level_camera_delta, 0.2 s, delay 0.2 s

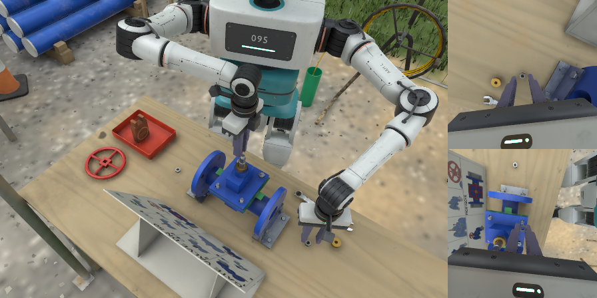R 67 748 600, 1 100 0, 58 0 82, 16. L 285 916 402, 0 100 0, -100 0 9, 32. Base. Camera 962, 2 78 63, 100 -3 0

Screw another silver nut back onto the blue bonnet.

R500511500500500500484 L499508501500499500500 B500500500
